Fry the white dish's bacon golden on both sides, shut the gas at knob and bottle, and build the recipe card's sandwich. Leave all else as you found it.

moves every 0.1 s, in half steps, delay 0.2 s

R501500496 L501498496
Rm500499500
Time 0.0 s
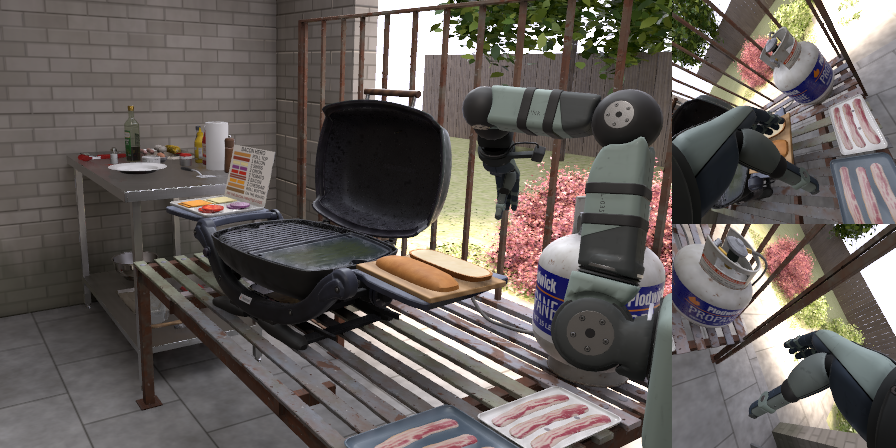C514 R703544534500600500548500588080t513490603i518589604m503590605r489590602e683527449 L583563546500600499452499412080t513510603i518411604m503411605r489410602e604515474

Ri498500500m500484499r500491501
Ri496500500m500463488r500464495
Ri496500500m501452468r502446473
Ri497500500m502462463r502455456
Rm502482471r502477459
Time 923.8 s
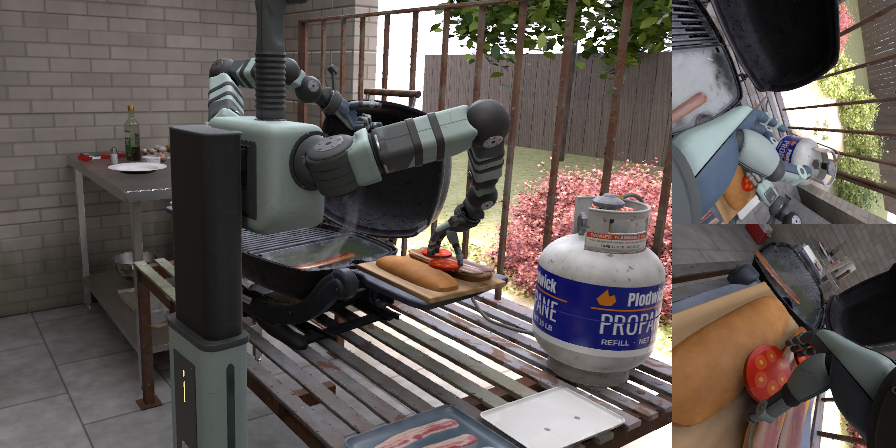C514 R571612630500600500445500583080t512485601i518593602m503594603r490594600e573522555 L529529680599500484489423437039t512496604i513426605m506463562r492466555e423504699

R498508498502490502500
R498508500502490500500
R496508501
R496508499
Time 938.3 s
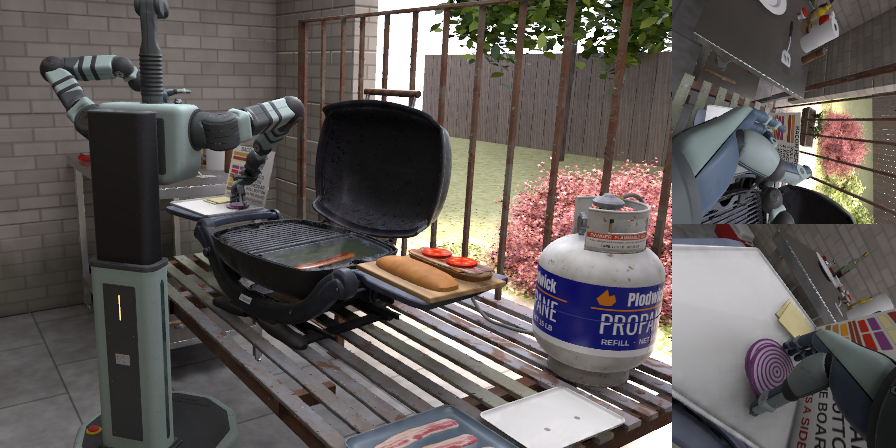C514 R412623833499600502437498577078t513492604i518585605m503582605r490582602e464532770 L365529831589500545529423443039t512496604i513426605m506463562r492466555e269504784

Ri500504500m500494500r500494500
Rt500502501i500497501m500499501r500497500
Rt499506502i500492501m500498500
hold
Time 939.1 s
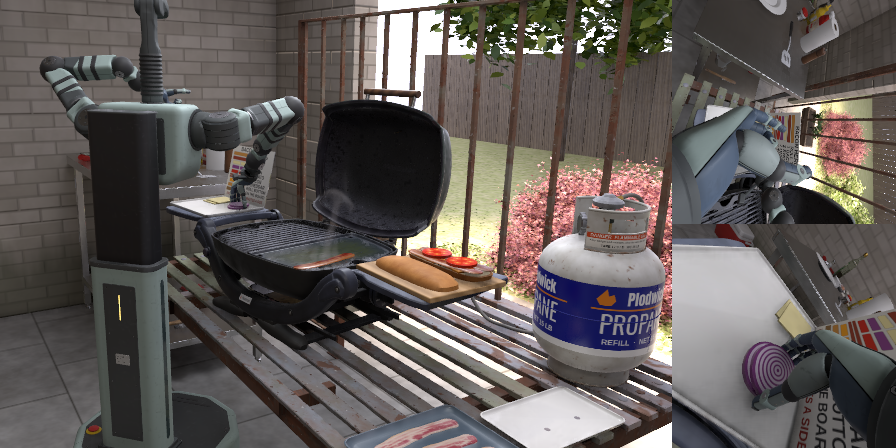C514 R412623833499600502437498577070t513497605i518580605m503580605r490575602e464532770 L365529831589500545529423443039t512496604i513426605m506463562r492466555e269504784

R500496498
R500494498
R500492498
R500490498
R502488498
R502486498
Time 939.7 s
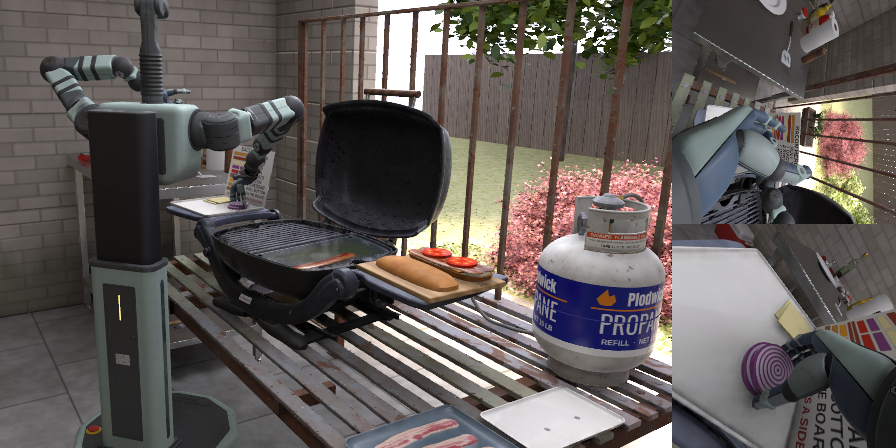C514 R412622833499600502437498577070t513497605i518580605m503580605r490575602e464531770 L365529831589500545529423443039t512496604i513426605m506463562r492466555e269504784

R500486498
R500488498
R500492498
hold
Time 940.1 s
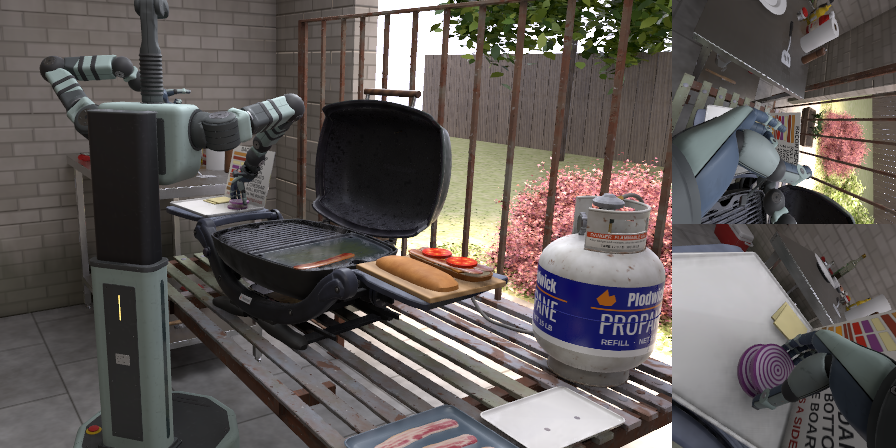C514 R412619833499600502437498577070t513497605i518580605m503580605r490575602e464529770 L365529831589500545529423443039t512496604i513426605m506463562r492466555e269504784

hold
R500488498
R500476498
R501462496e505484491
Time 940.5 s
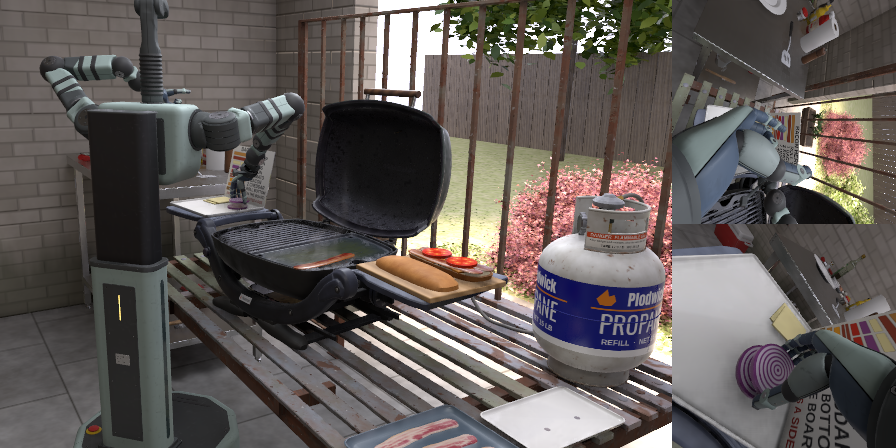C514 R412618833499600502437498577070t513497605i518580605m503580605r490575602e464528769 L365529831589500545529423443039t512496604i513426605m506463562r492466555e269504784

R503456493500504500500e508480487
R510458486500516500500
R516468477498528500500
R521480470498536500500
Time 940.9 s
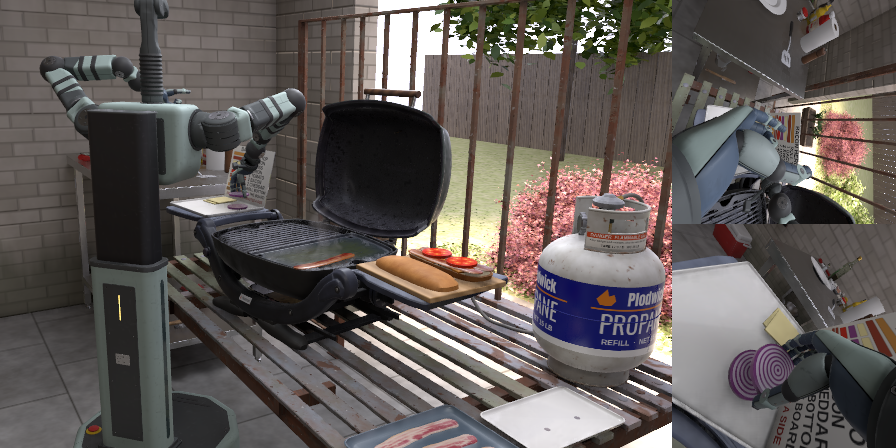C514 R412611832499600502439498579070t513497605i518580605m503580605r490575602e466523766 L365529831589500545529423443039t512496604i513426605m506463562r492466555e269504784

R523486468500538500500
R523490468500538500500
R521490470498538500500
R521490470498538500500
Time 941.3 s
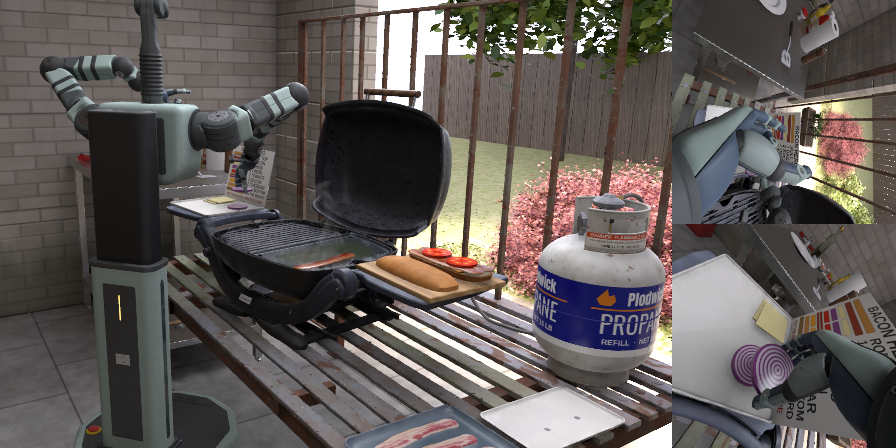C514 R417607826499600501462498592070t513497605i518580605m503580605r490575602e469519761 L365529831589500545529423443039t512496604i513426605m506463562r492466555e269504784

R521490470500538500500
R521490468500536500500
R521488468500536498500e492484499
R523490468498538498500
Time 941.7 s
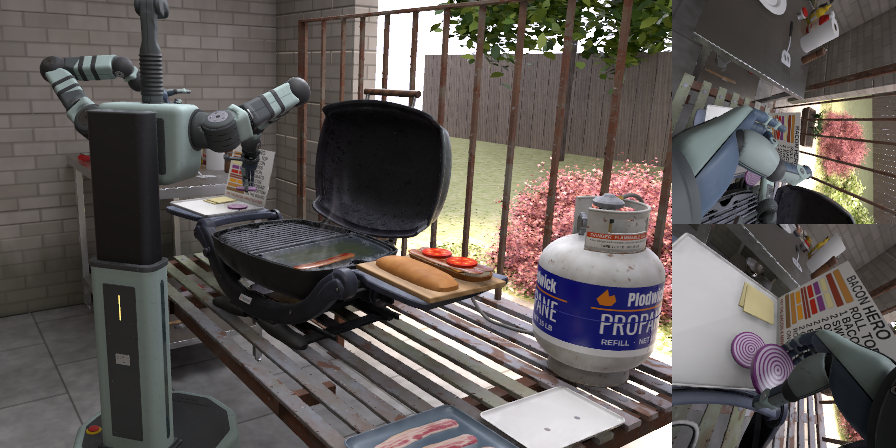C514 R422605820499600501490499599070t513497605i518580605m503580605r490575602e469515759 L365529831589500545529423443039t512496604i513426605m506463562r492466555e269504784

R521490470498538500500
R521490470498538500500
R519490470500536500500
R516492475500530500500
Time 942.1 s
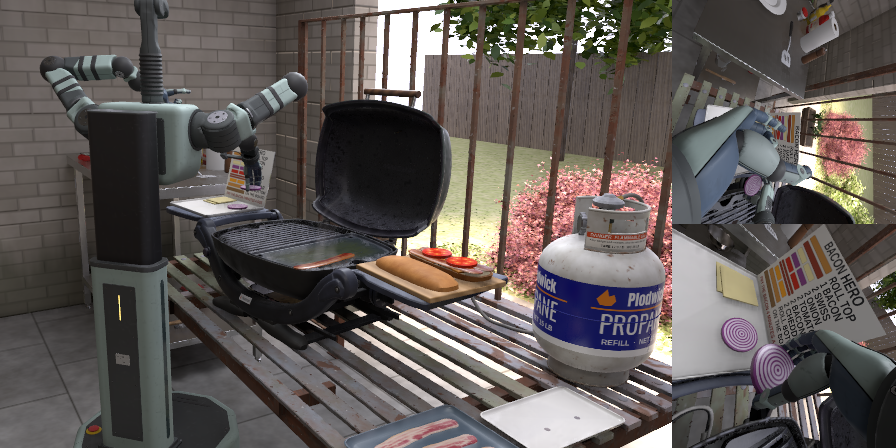C514 R427603813500600500521500598070t513497605i518580605m503580605r490575602e465511760 L365529831589500545529423443039t512496604i513426605m506463562r492466555e269504784

R513494484500522500500
R507498491500512500500t501504500i499497500m500496500
hold
hold
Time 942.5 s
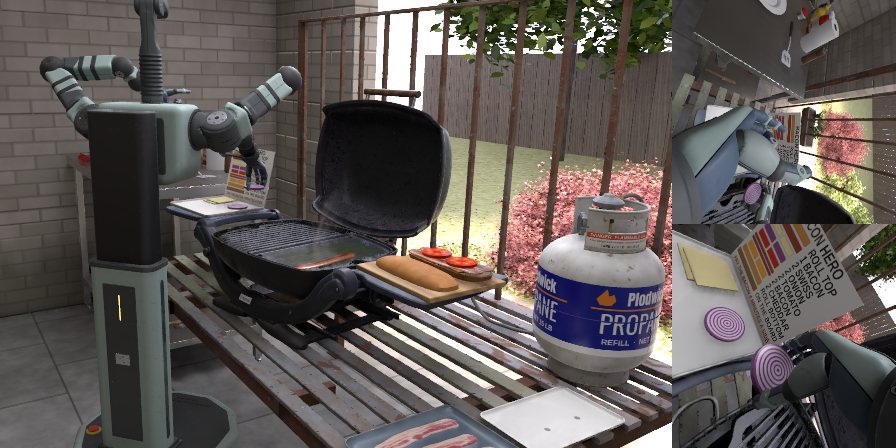C514 R430602809500600500537500593070t513497605i518580605m503580605r490575602e461508761 L365529831589500545529423443039t512496604i513426605m506463562r492466555e269504784

Rt500506501i500497501r500498500
R499498496
B499496498
B497490493
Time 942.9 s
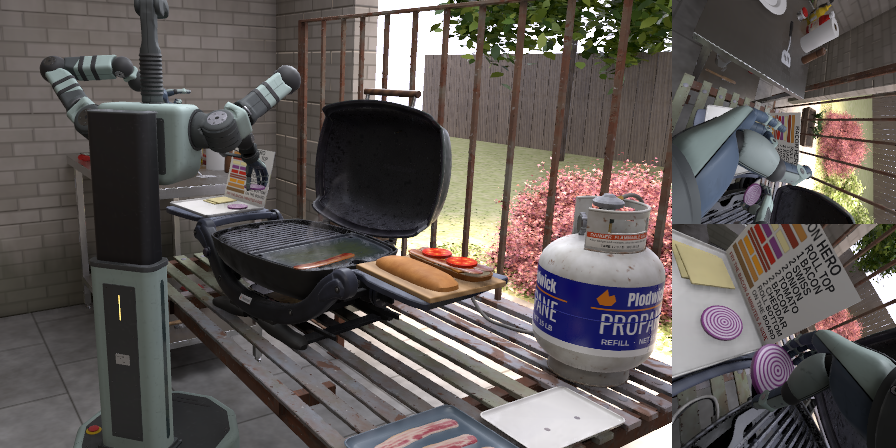C514 R430602809500600500537500593069t514497605i517579606m503579605r490574602e461508761 L365529831589500545529423443039t512496604i513426605m506463562r492466555e269504784

B494482488
Rt499506501i500496500m501496500 B491475484
B489468479
R505498495 B487461475
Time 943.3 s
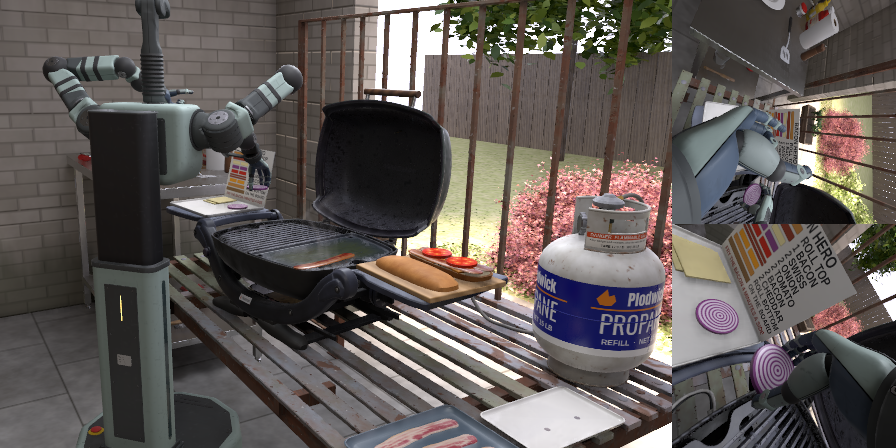C514 R438602803500600500540500592069t514497605i518579606m503579605r490574602e469508754 L375530827590500543527423442039t512496604i513426605m506463562r492466555e278504783

B485455471
B482450468
B480447465
B479442462
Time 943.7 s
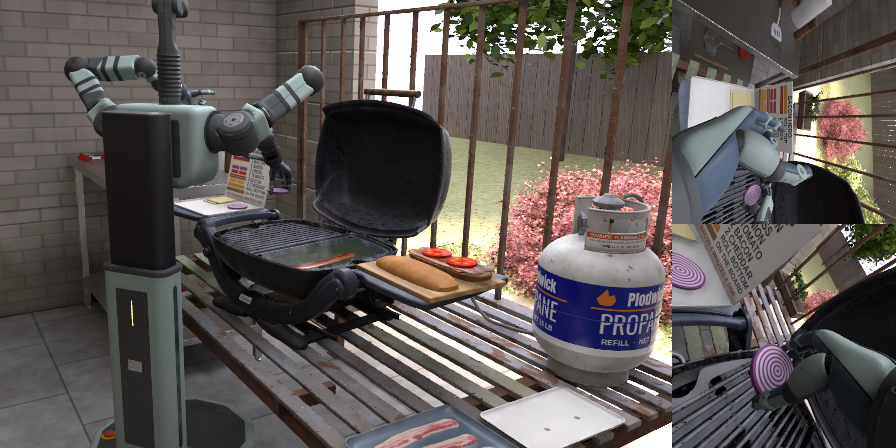C514 R463602784500600500548500588069t513497605i518578606m504578605r490574602e489508733 L401529814594500535522423440039t512496604i513426605m506463562r492466555e300504778

B478439459
B477436458
B476434457
B476434456
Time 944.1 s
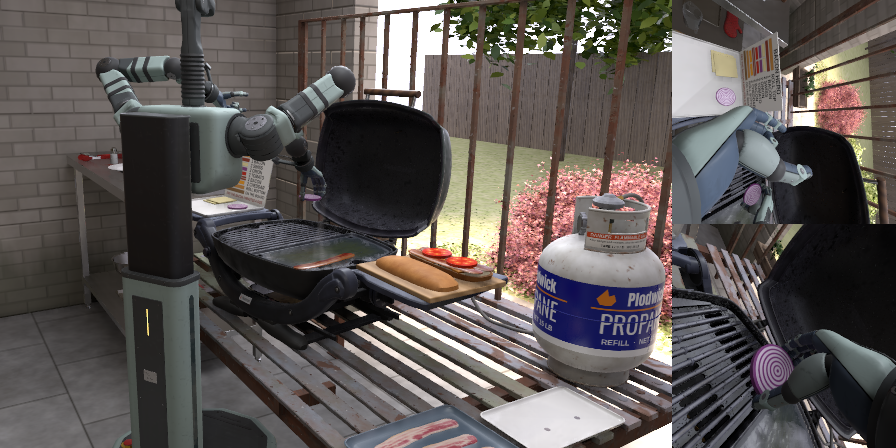C514 R493601754500600500558500581069t513497605i518578606m504578605r490574602e513508700 L436529791597500523514423438039t512496604i513426605m506463562r492466555e331504768

B476434456
B476434456
B476435458
B477438459
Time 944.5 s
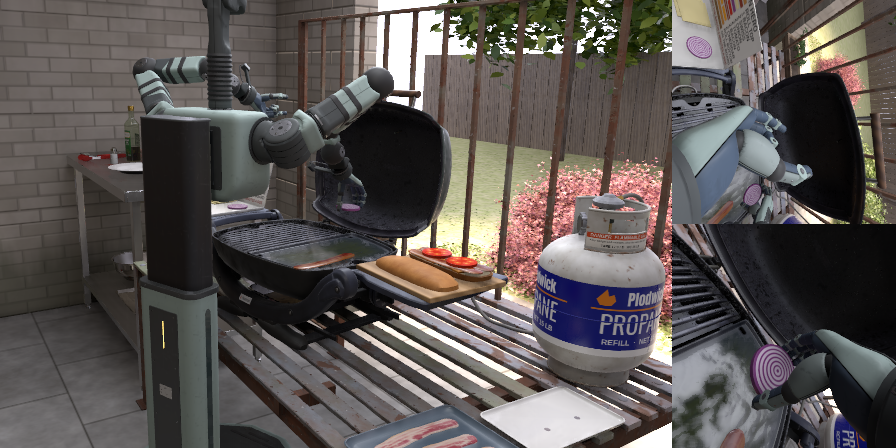C514 R523602718500600500569500573069t513497605i518578606m504578605r490574602e535508662 L471529762600500510506423436039t512496604i513426605m506463562r492466555e364504753

B479441461
B480445463
B482449467
B484454470
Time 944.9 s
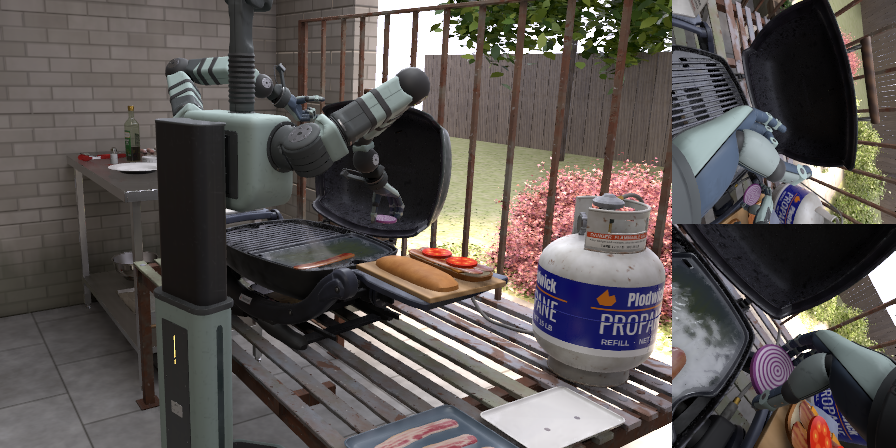C514 R543601685500600501576500565069t513497605i518578606m504578605r490574602e550508625 L496529734600500499499423436039t512496604i513426605m506463562r492466555e391504736

B486460474
B488466477
B491472482
B493479487
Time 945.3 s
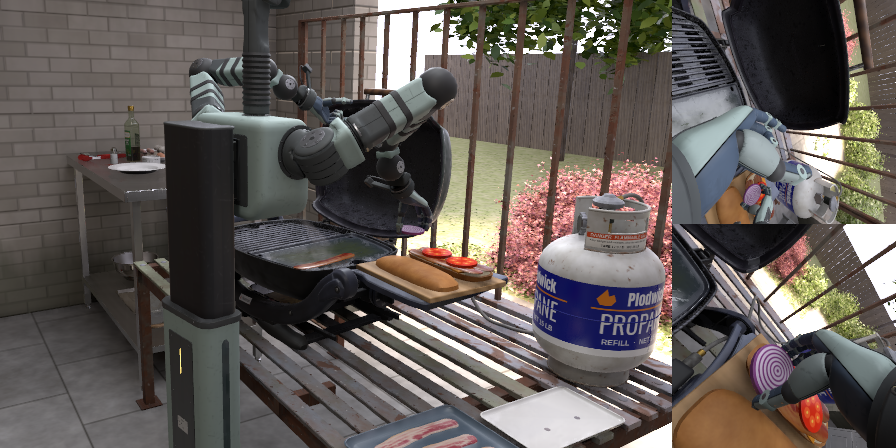C514 R556602657500600501581500558069t513497605i518578606m504578605r490574602e557508598 L514529710600500490494423436039t512496604i513426605m506463562r492466555e408504722

B495487491
B498494496
hold
hold
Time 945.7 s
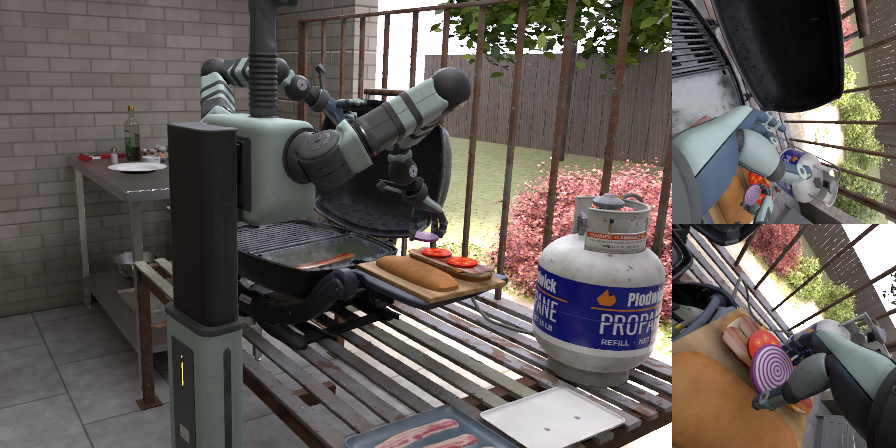C514 R561602645500600501583500555069t513497605i518578606m504578605r490574602e559508589 L521529700599500487491423436039t512496604i513426605m506463562r492466555e414505717

hold
hold
hold
R516506513
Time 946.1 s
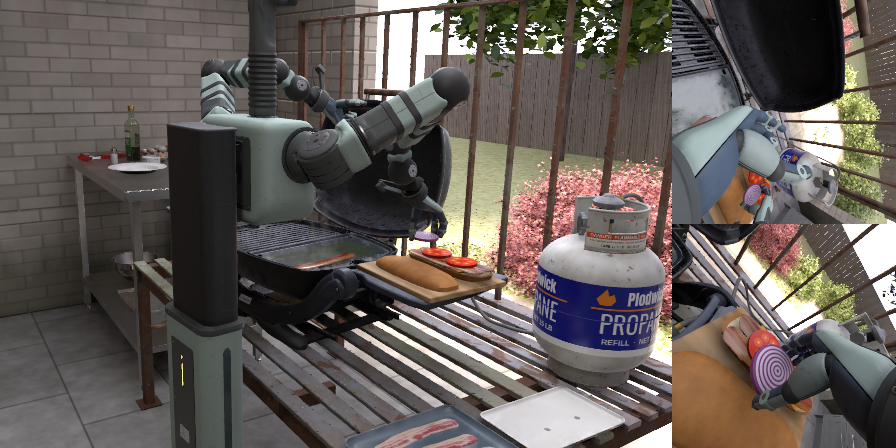C514 R561602647500600500583500555069t513497605i518578606m504578605r490574602e559508589 L520529701599500487491423437039t512496604i513426605m506463562r492466555e414504717

R534514533502500498500
R546524547
R549528551
R532530533502500498500
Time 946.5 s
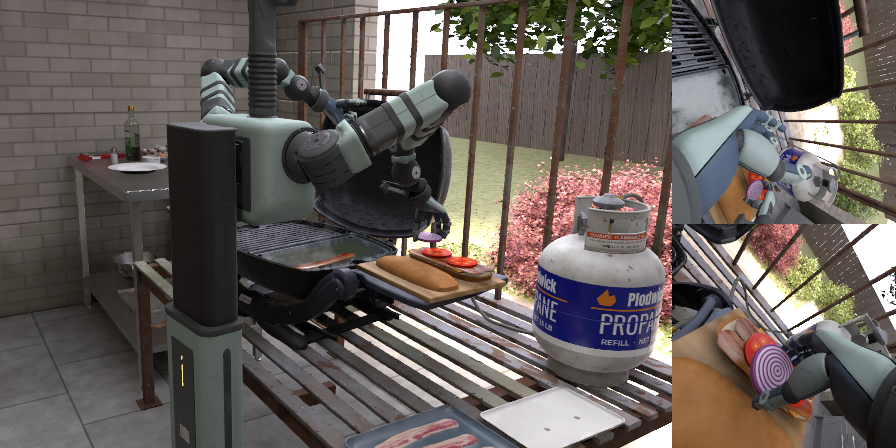C514 R567605652501600501583499555069t513497605i518578606m504578605r490574602e561511592 L520529701599500487491423437039t512496604i513426605m506463562r492466555e414504717

R512530510
R502526498
R497518496
R498508498
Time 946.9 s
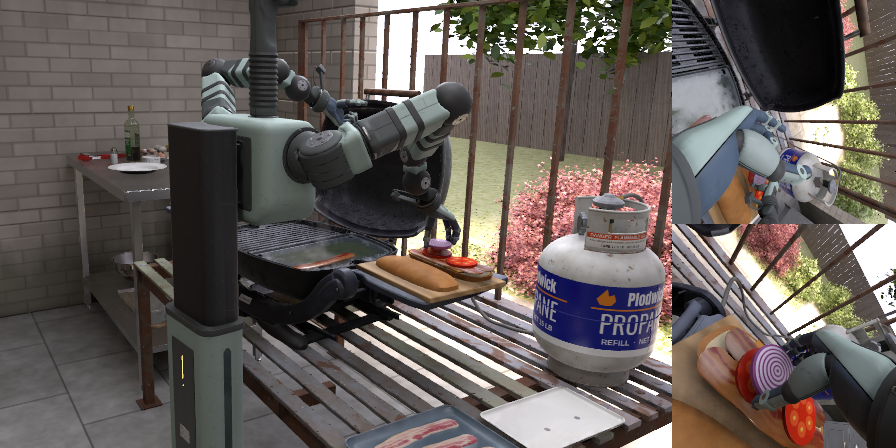C514 R572611657502600501583498555069t513497605i518578606m504578605r490574602e562517595 L520529701599500487491423437039t512496604i513426605m506463562r492466555e414504717

Rt500507501i500498500m499497500
R500500498
hold
Rt500505500m500498500
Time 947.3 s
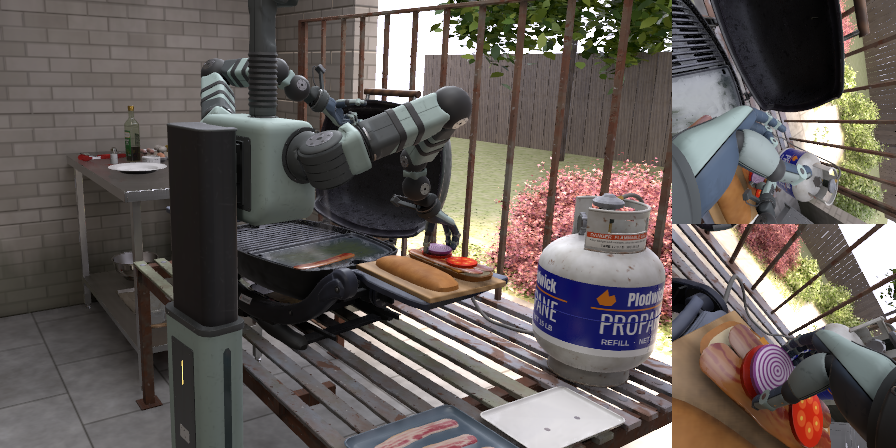C514 R572612657502600501583498555069t513497605i518579605m503578605r490574602e562517596 L520529701599500487491423437039t512496604i513426605m506463562r492466555e414504717

Rt500501500i500499500m500499500
Rt500499500i500501500m501500500
Rm500501500r500501500
Rt500499500i500501500r500502500
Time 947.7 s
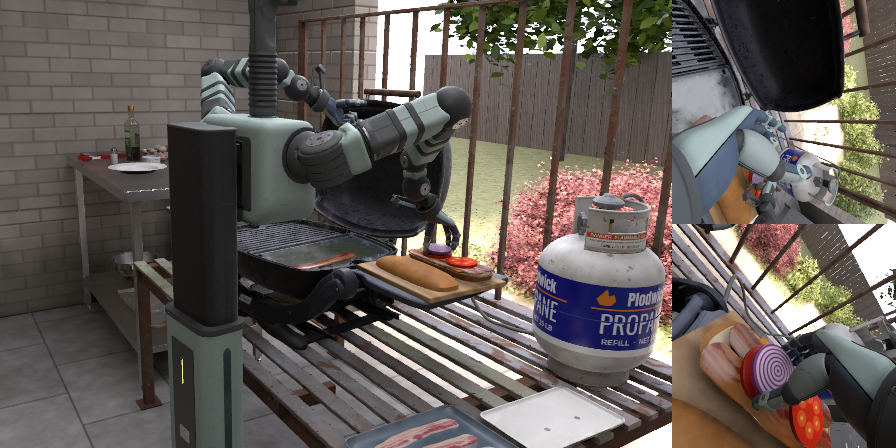C514 R572613657502600502583498555071t513496604i518579605m503579605r490574602e562517596 L520529701599500487491423437039t512496604i513426605m506463562r492466555e414504717

Ri500501500m500502500
Rt500497500i500503500m500504500r500504500
Rt500493498i500507500m500509500r500509500
Rt500492497i500510498m500511499r500514500
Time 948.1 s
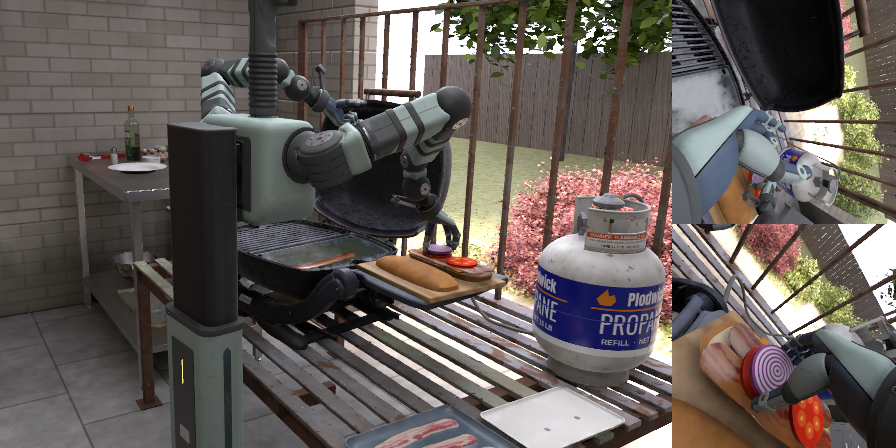C514 R572613657502600502583498555076t513493604i518582605m503582605r490577602e562517596 L520529701599500487491423437039t512496604i513426605m506463562r492466555e414504717

Rt500495498r500514499
Rt500498499
hold
hold
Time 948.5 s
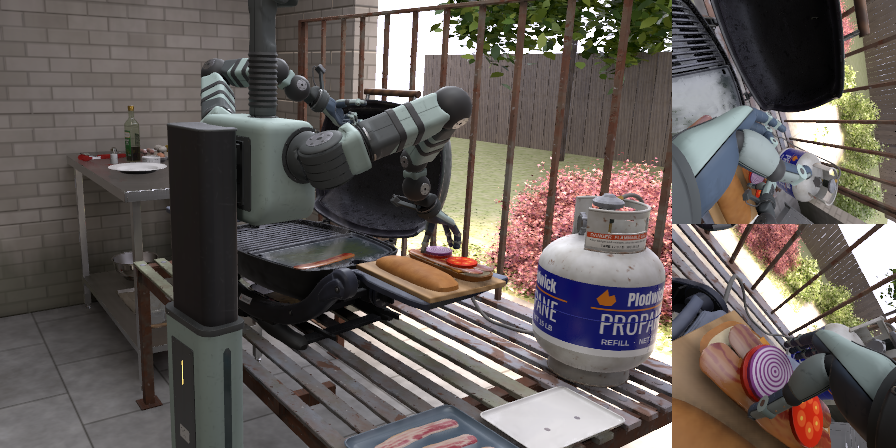C514 R572613657502600502583498555080t513487602i518591603m503591604r489591601e562517596 L520529701599500487491423437039t512496604i513426605m506463562r492466555e414504717

hold
R498480498t500497498i500504498m500504498r500503498
R498462500500496500500t500496498r500504498
R493460507500486500500e500484478
R486472514500474500500
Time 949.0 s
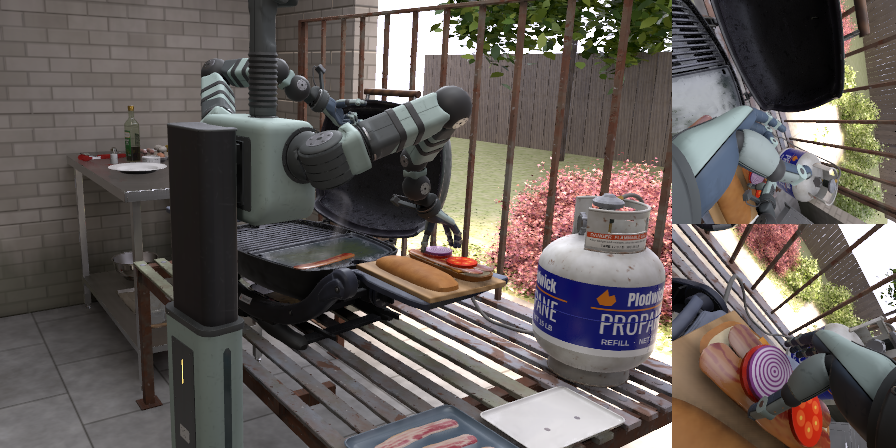C514 R572610657502600502583498556080t513486601i518593603m503593603r489593600e562515594 L520529701599500487491423437039t512496604i513426605m506463562r492466555e414504717

R485484519500468500500
R485494521500466500500
R483498521500466500500
R481498521500464500500
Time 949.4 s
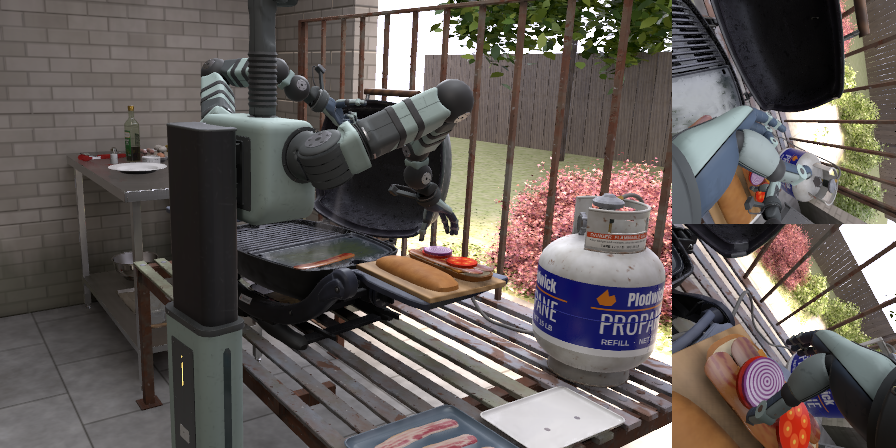C514 R569605661501600501571498571080t513484600i518595601m503596602r489596599e563514590 L520529701599500487491423437039t512496604i513426605m506463562r492466555e414504717

R481498521500464500500
R483498521500464500500
R483498521500464500500
R483498521500464500500
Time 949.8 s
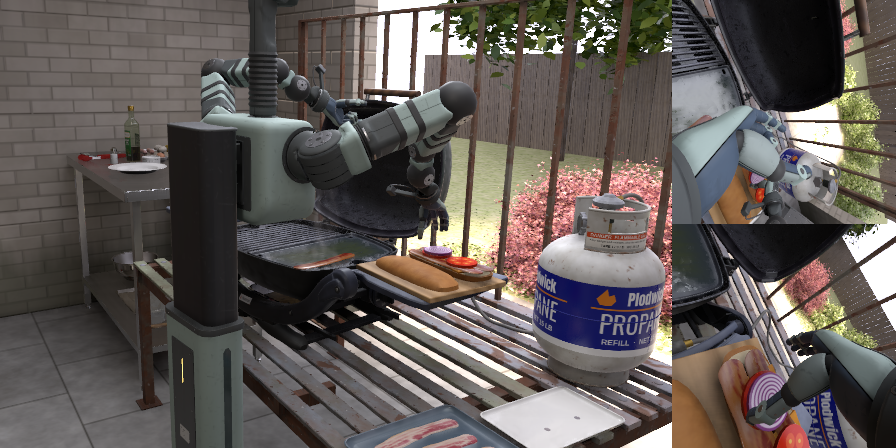C514 R566605666501600501549498587080t513484600i518595601m503596602r489596599e564515588 L520529701599500487491423437039t512496604i513426605m506463562r492466555e414504717

R483498521500466500500
R481498521500466500500e505514505
R481498521502464500500
R483498521502464500500
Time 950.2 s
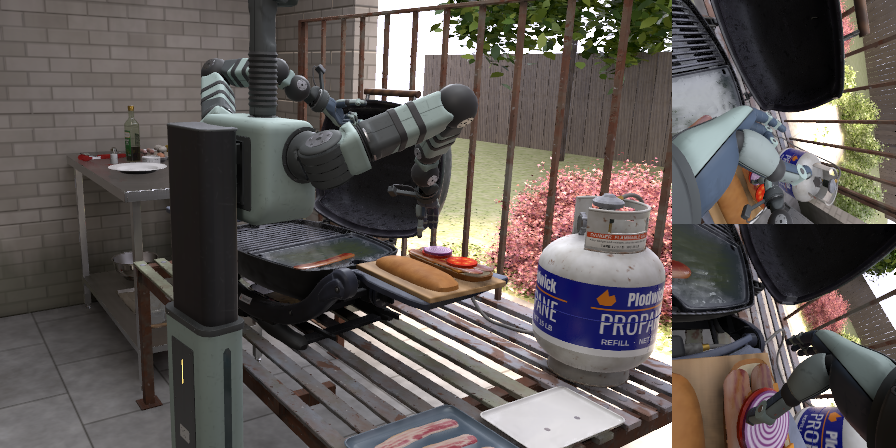C514 R562605672501600501521499598080t513484600i518595601m503596602r489596599e564517589 L520529701599500487491423437039t512496604i513426605m506463562r492466555e414504717

R483498521500466500500
R483498519500468500500
R486498514500474500500
R491498510500482500500
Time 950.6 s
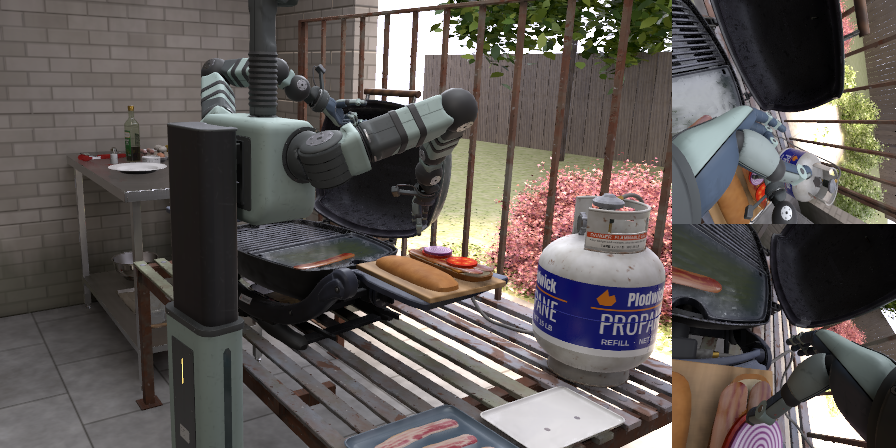C514 R559604676501600502498498600080t513484600i518595601m503596602r489596599e564519592 L520529701599500487491423437039t512496604i513426605m506463562r492466555e414504717

R495498505500490500500
hold
hold
hold
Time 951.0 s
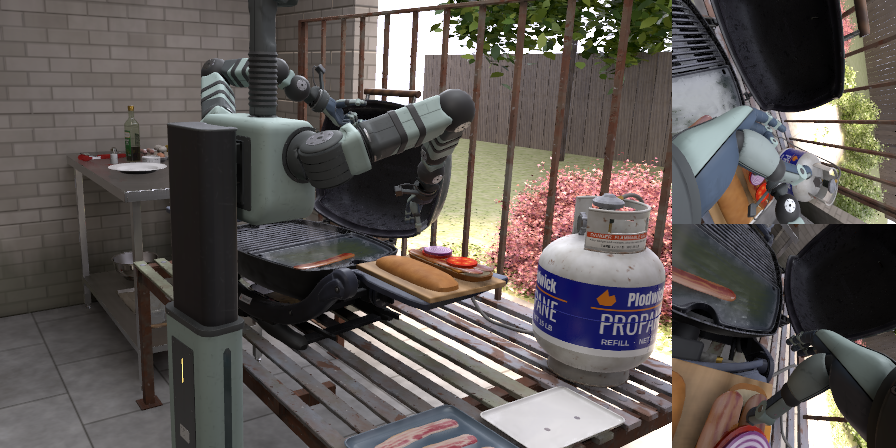C514 R557604679500600502486498599080t513484600i518595601m503596602r489596599e564519594 L520529701599500487491423437039t512496604i513426605m506463562r492466555e414504717

B501502501
B502506504
B504513508
B506521513
B509528517
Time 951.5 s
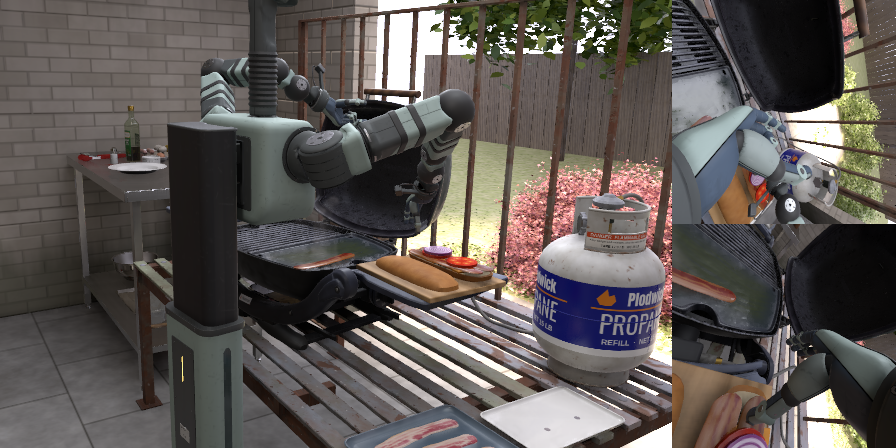C514 R556604680500600502486498599080t513484600i518595601m503596602r489596599e563519598 L519529702599500487492423436039t512496604i513426605m506463562r492466555e412504719

B510534521
B512539525
B513544528
B515550531
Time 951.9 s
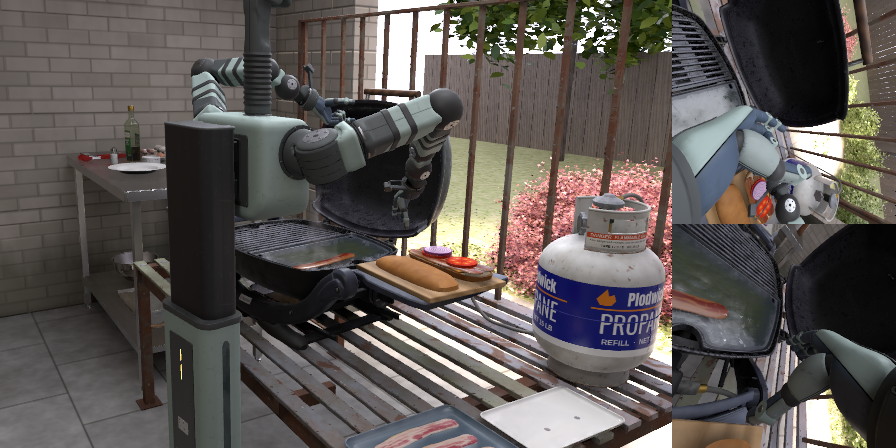C514 R544604702500600502479498598080t513484600i518595601m503596602r489596599e557519619 L506529722600500494496423436039t512496604i513426605m506463562r492466555e399504730

B516554533
B517558536
B517561538
B518564540
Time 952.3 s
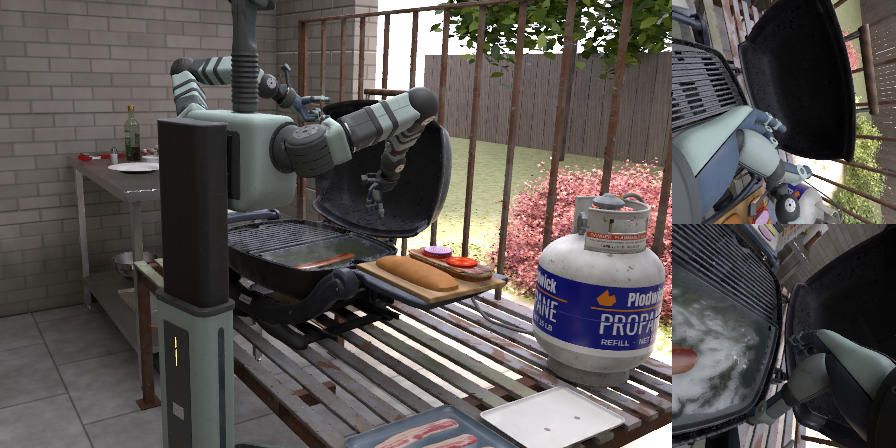C514 R524604733500600502469498595080t513484600i518595601m503596602r489596599e545519651 L484529749600500504503423436039t512496604i513426605m506463562r492466555e376504746

B519565541
B519566541
B518566540
B518565540
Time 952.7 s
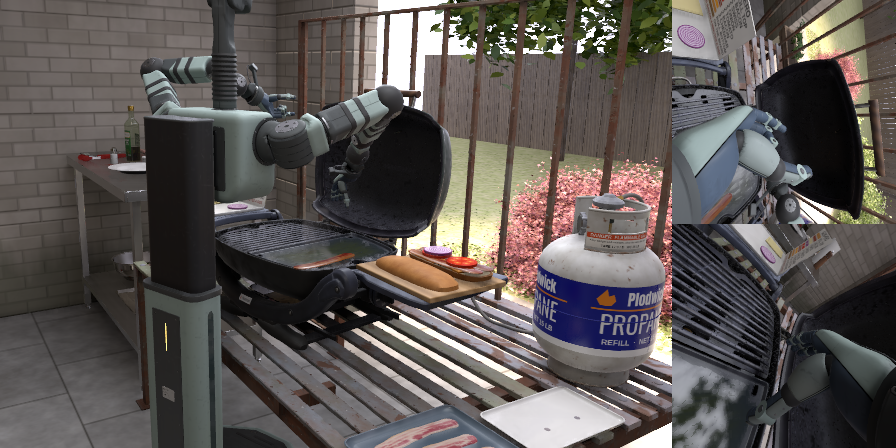C514 R495604769500600502458499591080t513484600i518595601m503596602r489596599e526519689 L453529779599500516510423437039t512496604i513426605m506463562r492466555e347504763

B518563540
B518561539
B517559536
B516555534
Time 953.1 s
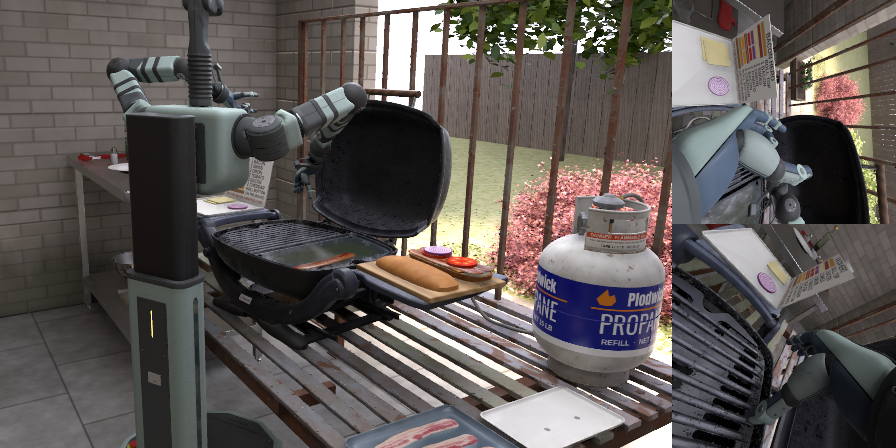C514 R462604799500600501447499585080t513484600i518595601m503596602r489596599e503519724 L419529804596500528518423439039t512496604i513426605m506463562r492466555e316504776

B515550532
B514546529
B512541525
B510534521
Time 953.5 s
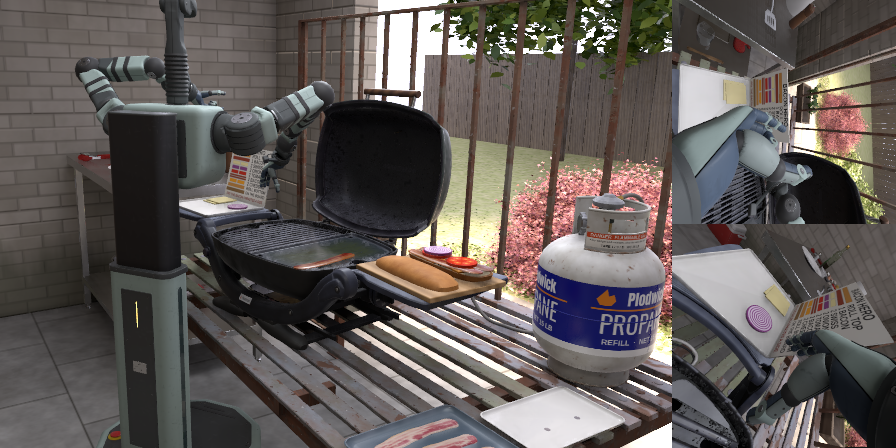C514 R433604821500600501439499579080t513484600i518595601m503596602r489596599e481519750 L390529822593500537524423441039t512496604i513426605m506463562r492466555e290504783

B508528518
B507521514
B505514509
B503507504
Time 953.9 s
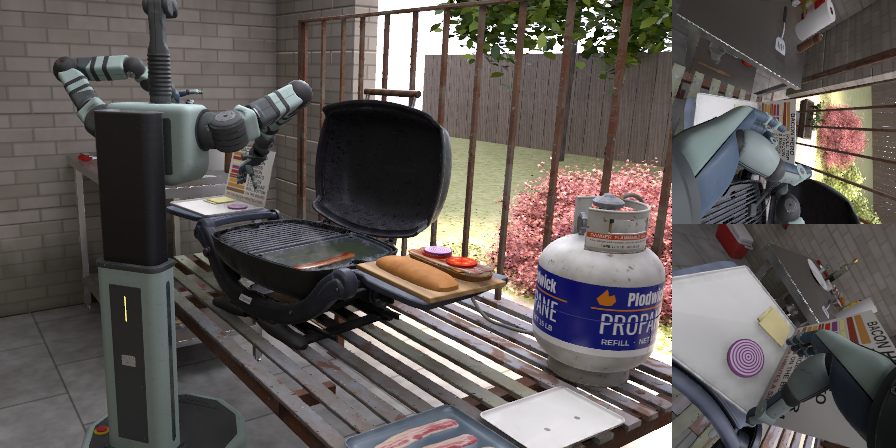C514 R417604831500600501435499576080t513484600i518595601m503596602r489596599e468519764 L374529830591500542527423442039t512496604i513426605m506463562r492466555e275504786

hold
hold
hold
hold
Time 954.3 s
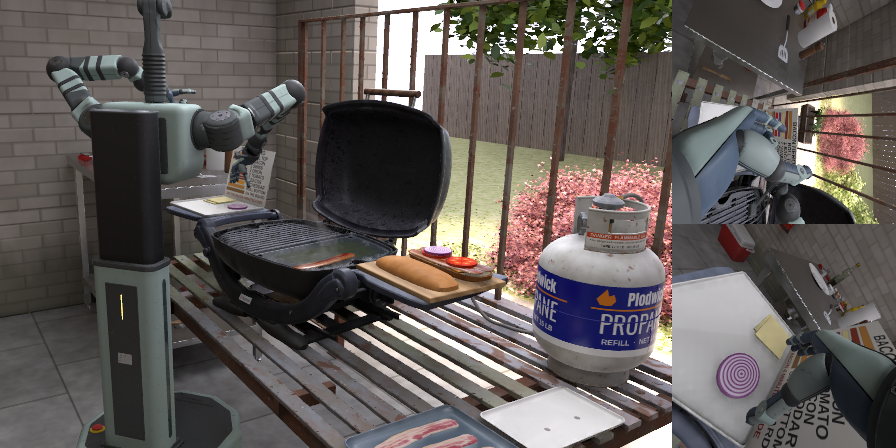C514 R414604833499600501434499575080t513484600i518595601m503596602r489596599e466519766 L371529832590500543528423442039t512496604i513426605m506463562r492466555e273504787

hold
hold
hold
hold
